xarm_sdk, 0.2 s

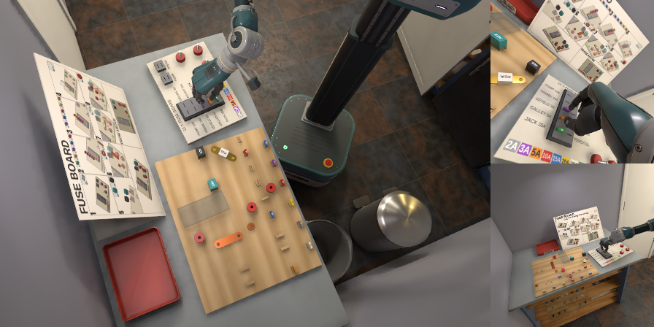R 363 -421 65, 4 -4 -100, 69 -72 5, 6, tips 15 32 124, 16 62 126, 6 44 74, -10 40 66, -21 39 59. Base. Camera 839 -220 1045, -32 -3 -95, -33 94 8
arm.set_servo_cartesian([362.9, -421.3, 64.9, 176.9, 0.1, 43.7])
arm.set_gripper_position(54)
arm.move_thumb(14.6, 31.9, 124.0)
arm.move_index(15.6, 62.1, 125.6)
arm.move_middle(6.2, 43.9, 73.9)
arm.move_ring(-10.0, 40.1, 65.7)
arm.move_little(-21.0, 39.3, 59.4)
base.move(0.0, 0.0, 0.0)

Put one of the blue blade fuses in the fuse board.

arm.set_servo_cartesian([362.4, -420.3, 73.5, 177.0, 0.1, 43.7])
arm.move_thumb(14.6, 31.8, 124.0)
arm.move_index(15.3, 61.9, 125.0)
arm.move_middle(6.0, 44.3, 73.4)
arm.move_ring(-10.1, 40.0, 65.8)
arm.move_little(-21.4, 39.3, 58.7)
base.move(-0.2, -0.1, 0.0)
